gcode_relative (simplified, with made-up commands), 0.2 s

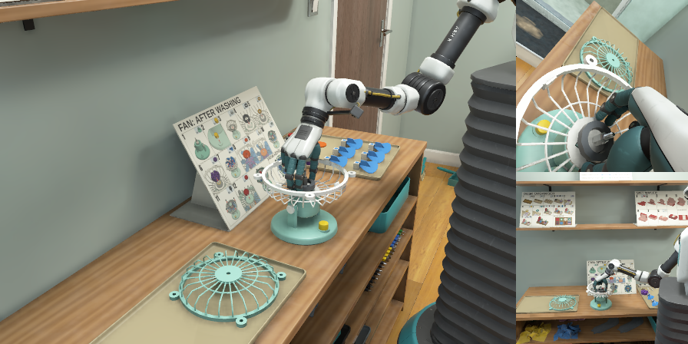R 574 -279 130, 0 -1 -100, 96 28 -1, 56, tips 15 11 124, 24 82 125, 6 83 125, -10 40 66, -21 39 59. Base. Camera 1295 485 627, -55 -73 -41, -79 61 -2

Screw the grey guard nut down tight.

G91 G1 X0.2 Y0.4 Z0.1 A0.0 B-0.1 C21.6 S56.3
